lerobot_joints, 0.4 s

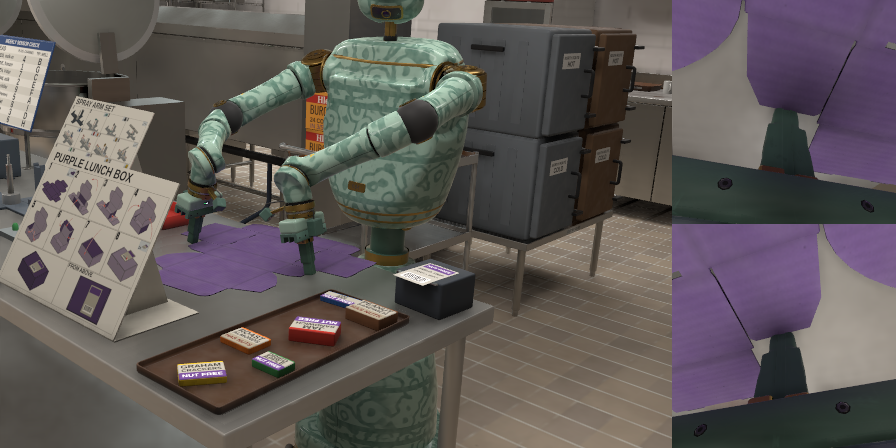R joints 69 21 -82 68 93 -108 -14, 538 -188 914, 3 -23 -97, 99 11 1, 0. L joints 88 20 -116 79 111 -88 7, 486 163 914, -4 22 -97, -99 -15 0, 0. Torso joints 416. Base. Camera 1674 1296 1498, -72 -64 -28, -67 74 4
{"right_j1.pos": 69.0, "right_j2.pos": 21.1, "right_j3.pos": -81.8, "right_j4.pos": 67.7, "right_j5.pos": 93.2, "right_j6.pos": -107.9, "right_j7.pos": -13.9, "right_grip.pos": 0, "left_j1.pos": 88.0, "left_j2.pos": 19.7, "left_j3.pos": -116.0, "left_j4.pos": 78.7, "left_j5.pos": 111.0, "left_j6.pos": -87.8, "left_j7.pos": 6.6, "left_grip.pos": 0, "t1.pos": 416.4, "forward.pos": 0.0, "left.pos": 0.0, "turn_left.pos": 0.0}

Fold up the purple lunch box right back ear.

{"right_j1.pos": 68.9, "right_j2.pos": 21.4, "right_j3.pos": -81.6, "right_j4.pos": 67.9, "right_j5.pos": 92.5, "right_j6.pos": -107.0, "right_j7.pos": -17.0, "right_grip.pos": 0, "left_j1.pos": 87.9, "left_j2.pos": 19.6, "left_j3.pos": -115.9, "left_j4.pos": 78.3, "left_j5.pos": 110.9, "left_j6.pos": -87.7, "left_j7.pos": 6.3, "left_grip.pos": 5, "t1.pos": 416.1, "forward.pos": -0.2, "left.pos": 0.1, "turn_left.pos": 0.0}
